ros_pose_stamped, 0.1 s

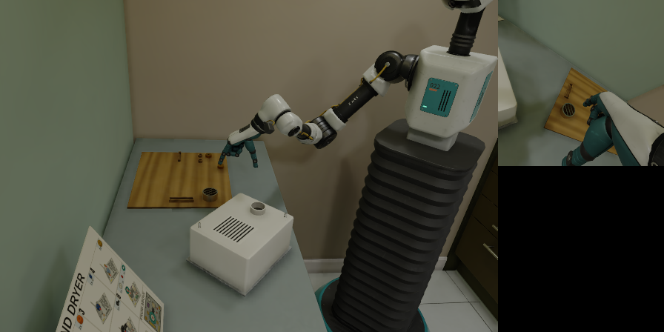R 470 -462 155, 1 0 -100, 59 -81 0, 71, tips 15 -12 123, 15 105 124, 6 43 77, -10 40 66, -22 39 60. Base. Camera 1351 229 761, -71 -52 -48, -62 78 8
pose: {position: {x: 0.4703, y: -0.4622, z: 0.1549}, orientation: {x: 0.950, y: 0.311, z: 0.003, w: 0.001}}
gripper: {position: 0.0715}
thumb: {thumb_x: 0.0149, thumb_y: -0.0121, thumb_z: 0.1227}
index: {index_x: 0.0151, index_y: 0.1054, index_z: 0.1235}
middle: {middle_x: 0.0057, middle_y: 0.0434, middle_z: 0.0768}
ring: {ring_x: -0.0100, ring_y: 0.0399, ring_z: 0.0660}
little: {little_x: -0.0216, little_y: 0.0390, little_z: 0.0596}
base: {forward: 0.0000, left: 0.0000, turn_left: 0.000}

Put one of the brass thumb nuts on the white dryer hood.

pose: {position: {x: 0.4704, y: -0.4622, z: 0.1548}, orientation: {x: 0.950, y: 0.311, z: 0.003, w: 0.001}}
gripper: {position: 0.0717}
thumb: {thumb_x: 0.0149, thumb_y: -0.0119, thumb_z: 0.1227}
index: {index_x: 0.0148, index_y: 0.1056, index_z: 0.1234}
middle: {middle_x: 0.0058, middle_y: 0.0435, middle_z: 0.0739}
ring: {ring_x: -0.0101, ring_y: 0.0399, ring_z: 0.0661}
little: {little_x: -0.0207, little_y: 0.0391, little_z: 0.0594}
